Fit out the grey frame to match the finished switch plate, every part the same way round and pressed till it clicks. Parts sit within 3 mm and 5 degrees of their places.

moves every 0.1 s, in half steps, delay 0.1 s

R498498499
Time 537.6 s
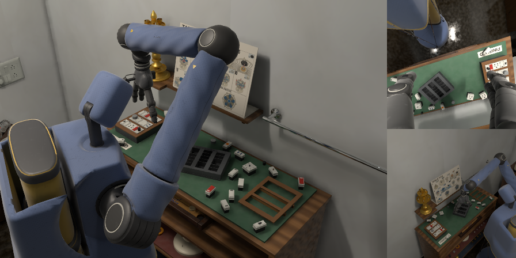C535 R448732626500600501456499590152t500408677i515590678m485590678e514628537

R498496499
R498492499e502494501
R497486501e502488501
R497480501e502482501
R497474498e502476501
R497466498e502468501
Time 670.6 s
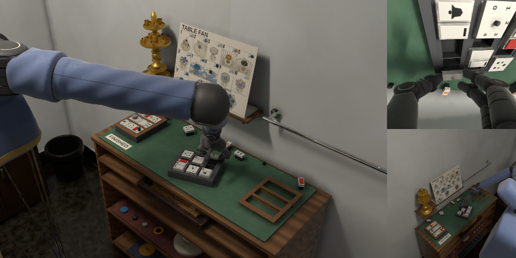C535 R521793626509586551410486540036t500470677i515533679m485525677e504651496

Rt500498500i500502500m500501500
Rt500497500i500503500m500503500
Rt500496500i500504500m500505500
Rt500493499i500505499m500510500
Ri500502499
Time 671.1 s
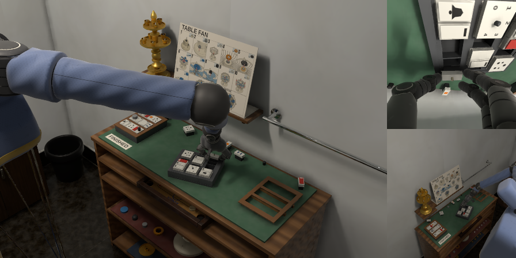C535 R521793626509586551410486540044t500466677i515537679m485528677e504651496

Rt500497499i500499499
Rm500503501
Rt500501500
hold
R497494501500502500500
R497478501498506503500
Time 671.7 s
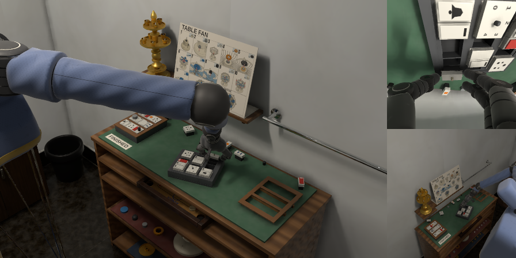C535 R521793626509586551410486540052t500462676i515537678m485536678e504651496

R497464498494516510500
R494466494484538523500
R491476492475558534500e509482550
R491482492468570537500
R492488490465576535500
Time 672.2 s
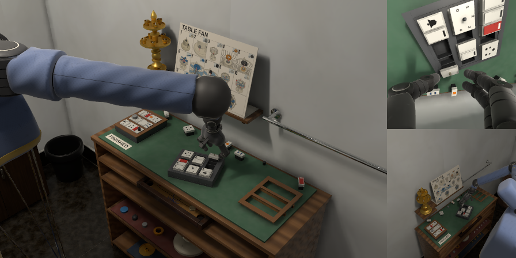C535 R519787623505594533438477575051t500462676i515537678m485536678e505647503

R490492489463580529500
R490494486460584522500e503502598
R488496485459584517500
R490498486458584511500
R490510489462570505500
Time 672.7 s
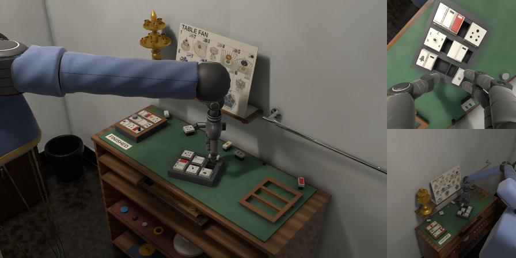C535 R517786619497600498514502599051t500463676i515537678m485536678e506649526

R491524495471548501500
R493532496484526499500e490526557
R495532497494510499500e493522538
R498532496
R497540493m500503501
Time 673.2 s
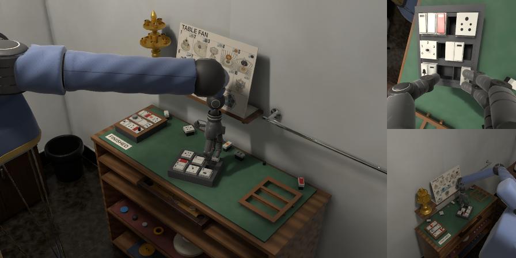C535 R516791619495599487538514592048t500463676i515533676m485533677e504652536

R496540491i500505502m500505502
Ri500507503m500507503
R495516492i500508504m500508504
R495506492i500509504m500509504
R495494492i500509504m500509504
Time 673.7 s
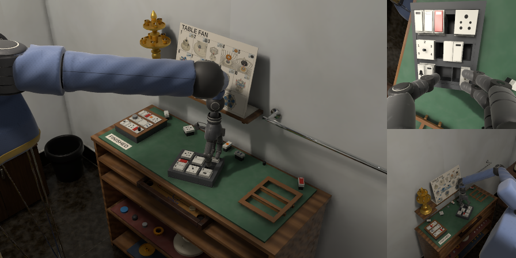C535 R517793619495599488537513592047t500463676i515532676m485532676e504654536

R497484493i500509503m500509503
R497482498i500507502m500507502
Ri500501500m500501500
Ri500496499m500496499
Rm500495498
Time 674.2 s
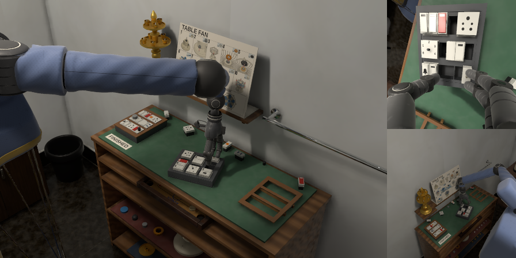C535 R516791618495599486537515592055t500463676i515540679m485540679e504653536

R498496499t500497501i500499499m500499499
R502488501500498500500t500495500i500503499m500503499
R507474504503496499500
R527472514514478492500
R552478525528452482500e509476451
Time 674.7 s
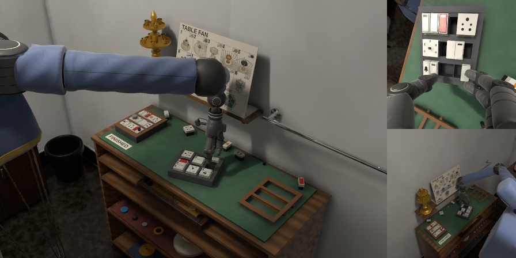C535 R518788619496599488534513593060t500458676i515540678m485540678e504651536

R561488531535434470500e509478433
R561494531536426461500e506486414
R558498529534428457500e502500417
R553500528527434456500e499506429
R549506528521446459500
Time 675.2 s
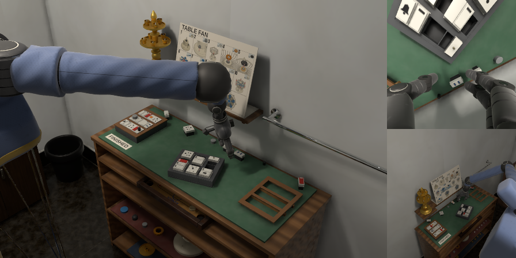C535 R538786629526593526465484592061t500458676i515541678m485541678e506646515

R543512526517458466500
R530518521511474474500
R517514515507488485500
R505510508
R501504503
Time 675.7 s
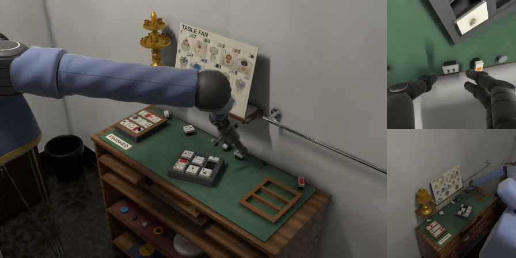C535 R546790634536585539444486582061t500458676i515541678m485541678e506650512

hold
hold
hold
R504508505t500505500i500495500m500495500
R510520511t500504500i500497500m500497500
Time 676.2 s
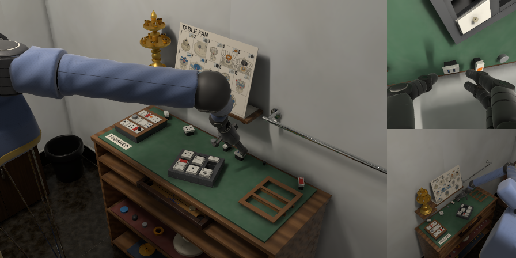C535 R546791634536585539444486582061t500458676i515541678m485541678e506650512

R512530515t500503500i500497500e498522534
R514534516t500503500i500497500m500497500e497524536
R510528514t500509498i500493499m500493499e496526533
R506514509t500502500i500498500m500498500e497518524
R500504504t500498500
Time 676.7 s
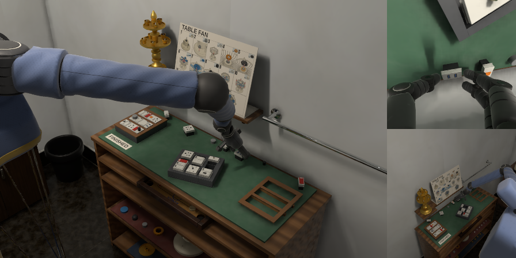C535 R550799638536585539444486582046t500466676i515534678m485534678e505655519

Rt500496501
hold
Ri500501500m500501500
Rt500504500i500496500m500496500
Ri500495500
Rt500505500m500496500
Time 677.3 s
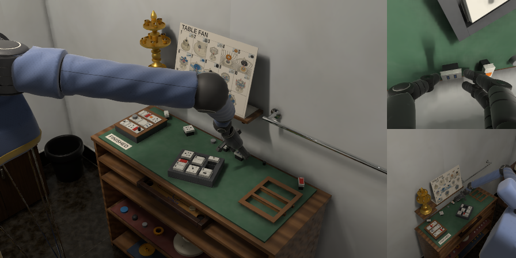C535 R550800638536585539444486582047t500464676i515534678m485534678e505656520

Rt500505500i500495500m500496500
Rt500505500i500496500m500496500
Rt500502500i500498500m500499500
Rt500506498i500494498m500497499
Rt500511496i500490497m500493498
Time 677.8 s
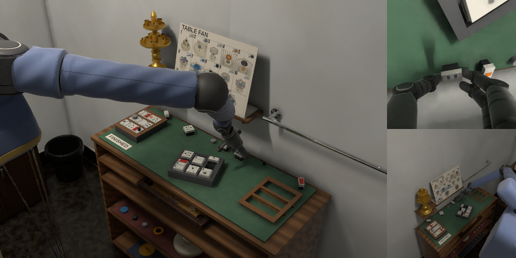C535 R550800638536585539444486582039t500468677i515531679m485529678e505656520

Rt500513496i500489497m500492498
Rt500513497i500487497m500493499
Ri500485496
Ri500484496m500497499
R497492498i500483496
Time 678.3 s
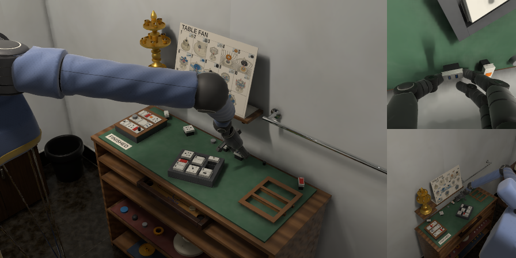C535 R550800638536585539444486582032t500472676i515532678m485520676e505656520

R491480492
R481464486
R459442475500492500500t500510497i500484496
R436428467499482502500t500509497i500485496m500501500e503458434
R407440471499472502500m500501501e501460437
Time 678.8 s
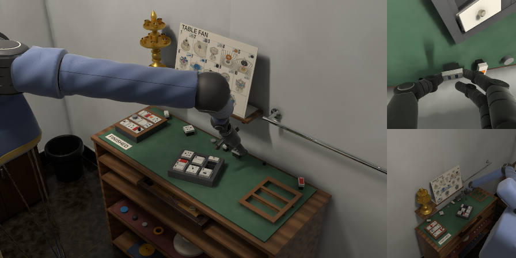C535 R544791634535584541441486579031t500472676i515532679m485519675e506649509

R385460481499462502500e498474450
R381482490499460502500e497490463
R392494496502466501500e497502479
R406502500502474501500e498504487
R427504500502484501500e499504497
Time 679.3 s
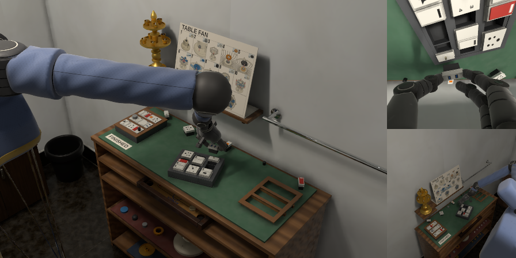C535 R515784630520585549419486557032t500472676i515532679m485520676e505645500

R451506503500492500500e500510504
R472508506t500508498e500512507
R487506506e500510507
Re500506504
R497498501i500486497m500501500
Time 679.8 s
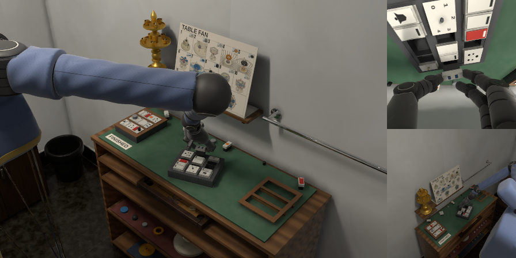C535 R506786631518585550416486553032t500471676i515532678m485520676e505646501

hold
Rt500508498i500487497
Rt500507498
R497498501
hold
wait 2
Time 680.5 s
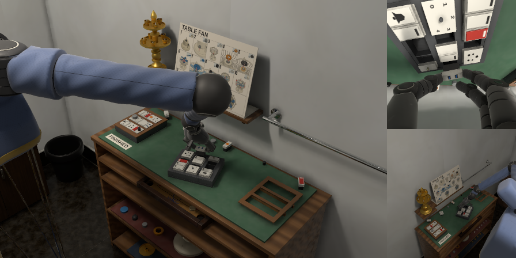C535 R506787631518585550416486553033t500471676i515532679m485521676e505647501

R498506499502500501500
R499514497501500503500
R499518497
R500516500
R497514501
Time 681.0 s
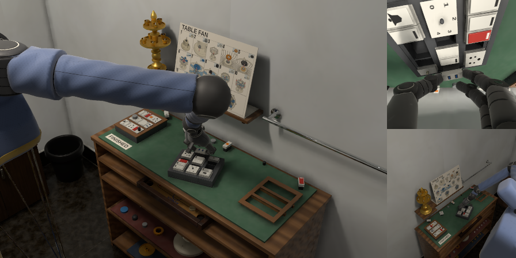C535 R507791631516585550417485553033t500471676i515532679m485521676e505649502

R497508501
hold
hold
hold
Rt500504499i500493498
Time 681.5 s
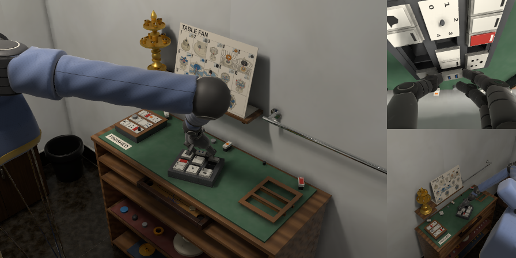C535 R507792631517585550417485553033t500471676i515532679m485521676e505650502

Rt500499500i500499500
Rt500498500i500502500m500502500
Rt500498500i500503500m500503500
Rt500497500i500504500m500505500
Rt500495500i500505500m500510501
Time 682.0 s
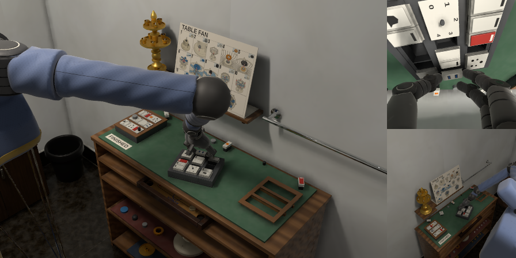C535 R507792631517585550417485553038t500468677i515534679m485523676e505650502

Rt500495500i500502500m500510502
Ri500500499m500508501
R498498499t500496500m500505501
Rt500496500
hold
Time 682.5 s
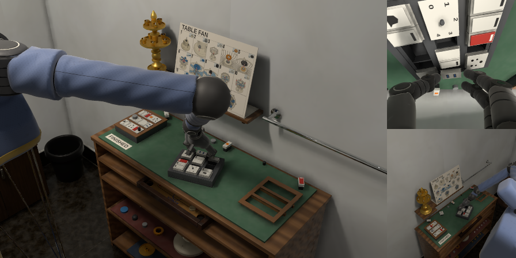C535 R507792631517585551417485553049t500464676i515536678m485535678e505650502

hold
R496490500t500497501e502492501
R496472500499498502500
R490464505486492508500t500500501
R477470511462480519500t500501500
R469478521446472526500
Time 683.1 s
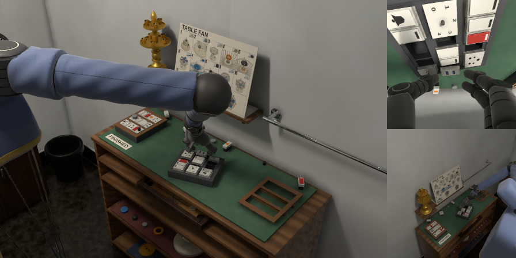C535 R506788631513587548415485551052t500461677i515536678m485535678e506646504

R466492524442470530500t500501499e499490654
R467508519449474530500e489530646
R476522509469484521500t500501500e488540596
R487526502
R494532494
